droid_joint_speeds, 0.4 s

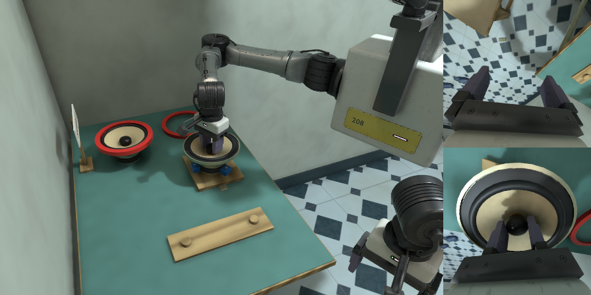R joints 98 75 -98 123 92 -89 45, 407 -369 98, 0 0 -100, 5 -100 0, 38. L joints 99 39 -88 94 97 -97 56, 554 197 182, 0 0 -100, 0 -100 0, 94. Torso joints 163. Camera 966 202 688, -58 -55 -60, -69 72 0

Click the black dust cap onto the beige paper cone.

[-0.03, 0.00, -0.01, 0.00, -0.03, 0.03, 0.00, 0.64, 0.00, 0.00, 0.00, 0.00, 0.00, 0.00, 0.00, 0.00, 0.000]
